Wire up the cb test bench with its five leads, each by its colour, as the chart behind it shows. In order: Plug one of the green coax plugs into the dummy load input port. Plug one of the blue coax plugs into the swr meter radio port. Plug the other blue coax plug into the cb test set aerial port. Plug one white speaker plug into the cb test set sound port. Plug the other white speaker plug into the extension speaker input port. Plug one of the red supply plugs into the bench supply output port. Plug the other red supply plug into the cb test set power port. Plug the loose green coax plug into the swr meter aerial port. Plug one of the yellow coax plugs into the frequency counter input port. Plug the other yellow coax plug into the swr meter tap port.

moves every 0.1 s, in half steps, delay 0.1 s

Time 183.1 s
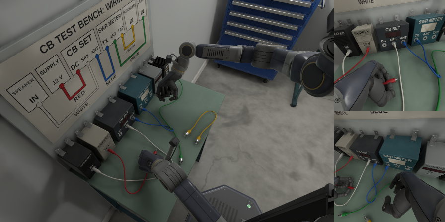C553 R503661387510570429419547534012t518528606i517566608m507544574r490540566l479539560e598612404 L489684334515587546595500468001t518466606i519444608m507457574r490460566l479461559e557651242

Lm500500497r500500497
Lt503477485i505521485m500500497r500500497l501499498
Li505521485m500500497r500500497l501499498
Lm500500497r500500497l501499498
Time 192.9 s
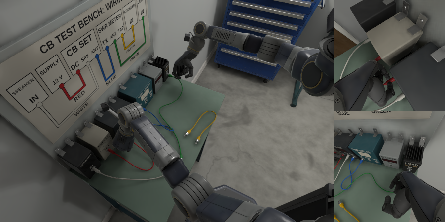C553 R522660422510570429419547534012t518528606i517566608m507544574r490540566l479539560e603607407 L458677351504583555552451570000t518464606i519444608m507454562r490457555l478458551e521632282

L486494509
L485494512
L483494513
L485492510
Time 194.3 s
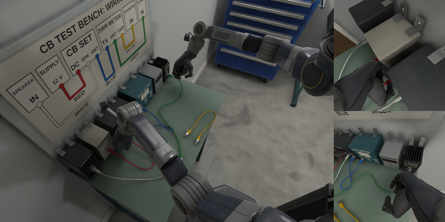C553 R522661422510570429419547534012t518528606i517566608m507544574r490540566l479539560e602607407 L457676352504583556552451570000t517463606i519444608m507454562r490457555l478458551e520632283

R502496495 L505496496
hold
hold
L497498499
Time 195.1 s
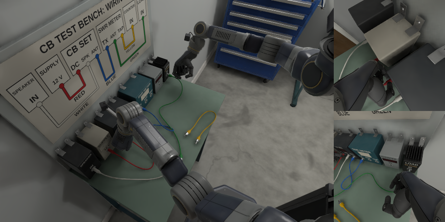C553 R522660422510570429418547534012t518528606i517566608m507544574r490540566l479539560e603607407 L457676351505583555552451570000t518463606i519444608m507454562r490457555l478458551e520631283

L500498496t500501500i500499500
L502498495t501502500i500498500
Lt501503500i500497500
Lt501504500i500496500
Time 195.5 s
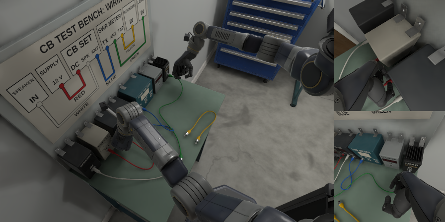C553 R522661422511570429419547534012t518528606i517566608m507544574r490540566l479539560e603607407 L457676351504583556552451570002t517465606i518443608m507454562r490457555l478458551e520632282

L502496495t500506501i499493499m500501505r500502504l501502503
L501484487i499495500m500501506l501503505
L503472480t499501501m500502508r500502507l500501503
L511468479498502507500t500499500m500501507r500501504l501502503
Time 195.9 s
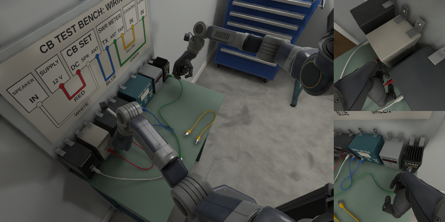C553 R522660422510570429419547534012t518528606i517566608m507544574r490540566l479539560e603607407 L457675350504583556552451570010t518471607i518437608m507455566r490459558l478460553e521632282

L522470479496506512500l501501504
L537472479493510520500m499500503r500500502l501501504
L549474481491512527500r500500502
L553474482490512530500m500500501r500500502
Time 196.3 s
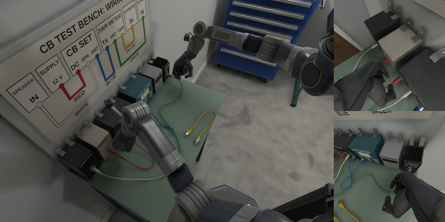C553 R522660422510570429419547534012t518528606i517566608m507544574r490540566l479539560e603607407 L461669346499585553559458569009t518470607i518436608m507457573r490460563l479461558e525637278

L550474481492512529500m500500501r500500502l500500501
L541480484493510522500r500500502
L528486489495508515500
L512492493497504508500
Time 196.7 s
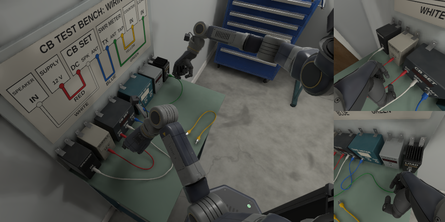C553 R522660422510570429419547534012t518528606i517566608m507544574r490540566l479539560e603607407 L472664343486587548572476565009t518470607i518436608m506457574r490460565l479461559e532643271

hold
hold
hold
hold
L496502500503496497500t500501500i500499500
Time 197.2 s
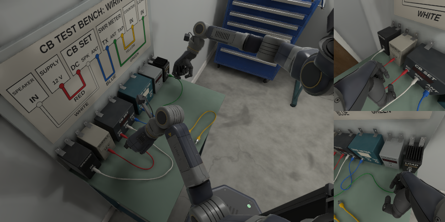C553 R522660422510570429419547534012t518528606i517566608m507544574r490540566l479539560e603607407 L473663342484587547574479564009t518470607i518436608m506457574r490460566l479461559e533644270

L488504502505490492500
L479508506508482488500
L473510508511478485500
L469512510514476482500
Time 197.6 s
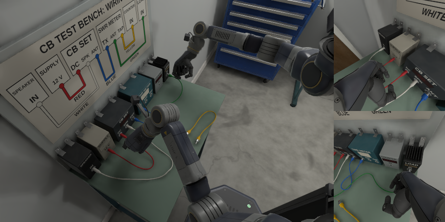C553 R522660422510570429419547534012t518528606i517566608m507544574r490540566l479539560e603607407 L470664343485586549567473569010t518471607i518435608m506457574r490460566l479461559e531642273

L467514508515476484500
L465518509516476485500
L465520509516478485500
L469518510513484489500
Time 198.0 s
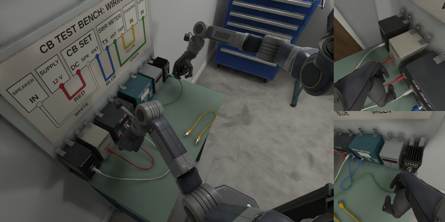C553 R522660422510570429419547534012t518528606i517566608m507544574r490540566l479539560e603607407 L463667346486582555550458576010t518471607i518435608m506457574r490460566l479461559e528638278

L475516507509490495500
L486510503504494499500
hold
L501498497500500500500
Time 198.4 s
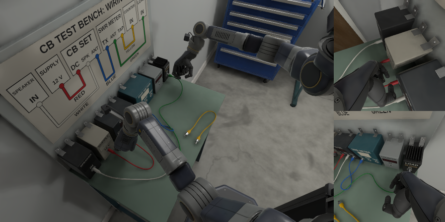C553 R522661422510570429419547534012t518528606i517566608m507544574r490540566l479539560e603607407 L457671348485579559540450577010t518471607i518435608m506457574r490460566l479461559e525636280

L503498497
L501500497
L501510504
L502518510
L504522511
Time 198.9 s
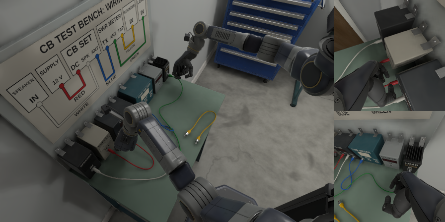C553 R522660422510570429419547534012t518528606i517566608m507544574r490540566l479539560e603607407 L457672349485579559540450577010t518471607i518435608m506457574r490460566l479461559e525635280

L504520509
L502512506
hold
hold
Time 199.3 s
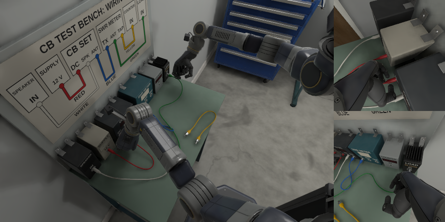C553 R522660422510570429419547534012t518528606i517566608m507544574r490540566l479539560e603607407 L458676352485579559540450577010t518471607i518435608m506457574r490460566l479461559e525635281

Lt500496500i501505500
Lt500495500i501506500
hold
Li500506500
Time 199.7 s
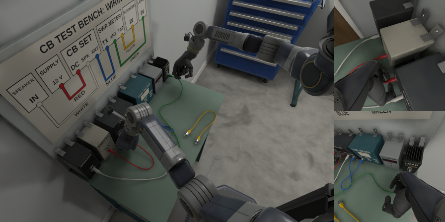C553 R522660422510570429419547534012t518528606i517566608m507544574r490540566l479539560e603607407 L458676352485579559540450577004t518467607i518440608m506457574r490460566l479461559e525635282

Li500506500
Lt500499500i500501499
Lt500498498i501505497
Lt501488492i503513491m500500498r500500498l500499498
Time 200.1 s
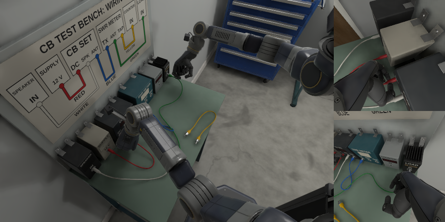C553 R522660422510570429419547534012t518528606i517566608m507544574r490540566l479539560e603607407 L458676351485579559540450577002t518466607i518443609m506457574r490460566l479461559e525635281

Lt502480487i504520486m500500497r500500497l501500497
Lt503478486i505520485m500500497l501499497
Lt503477485i505522484m500500497r500500497l501499497
Lm500500497r500500497
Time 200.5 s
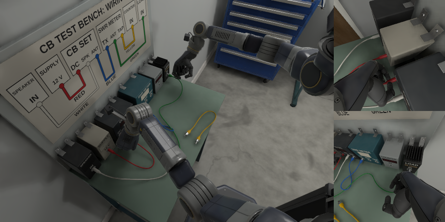C553 R522660422510570429419547534012t518528606i517566608m507544574r490540566l479539560e603607407 L458676352485579559540450577000t518464605i519444607m506457571r490460563l479461557e525635282

Lm500500497l500500498
Lm500500497r500500497l500500498
hold
Lm500500497r500499497l500499498
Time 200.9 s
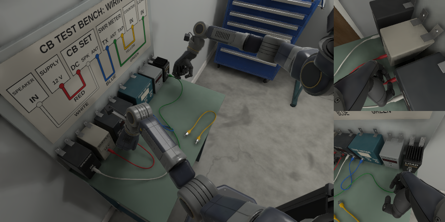C553 R522660422510570429419547534012t518528606i517566608m507544574r490540566l479539560e603607407 L458676352485579559540450577000t518464606i519445608m506457567r490460560l479460554e525635282

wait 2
Li505522482m500499498r499499498l500499499
hold
L499498498
hold
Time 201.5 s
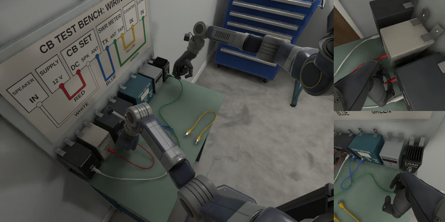C553 R522660422510570429419547534012t518528606i517566608m507544574r490540566l479539560e603607407 L458676352485579559540450577000t518464606i519444608m506456564r490458556l478458552e525635282

hold
L497496499
L496496500
L494496500
L491494504
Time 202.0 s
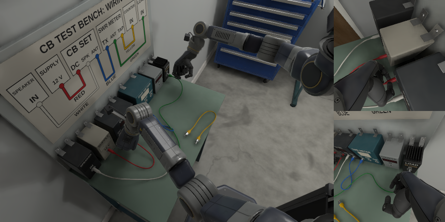C553 R522660422510570429419547534012t518528606i517566608m507544574r490540566l479539560e603607407 L458676352485579559540450577000t518464606i519444608m506456563r490458556l478458551e525635282

L489494504
L488494507
L486494508
L485496510
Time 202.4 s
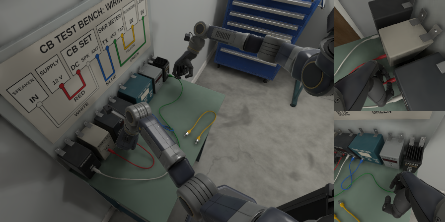C553 R522660422510570429418547534012t518528606i517566608m507544574r490540566l479539560e603607407 L457676352486580559540450577000t516463605i519444608m506456563r490458556l478458551e524634282

L484494508
L485492506
hold
hold
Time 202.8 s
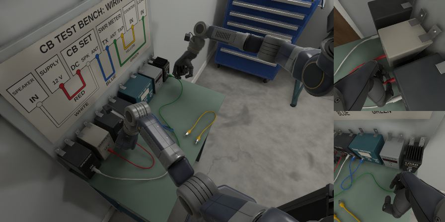C553 R522660422510570429418547534012t518528606i517566608m507544574r490540566l479539560e602607407 L457676352486580559540450577000t515463605i519444608m506456563r490458556l478458551e524633283

hold
L491494504
L494496500
L497496497
L500496496
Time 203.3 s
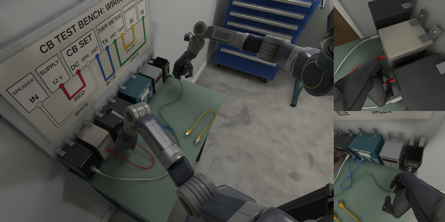C553 R522660422510570429419547534012t518528606i517566608m507544574r490540566l479539560e602607407 L457676352485579559540450577000t515463605i519444608m506456563r490458556l478458551e524634283

L500496496
hold
hold
Lt502488493i502513492r500499500
L499498498t499500500i500501500r500500499
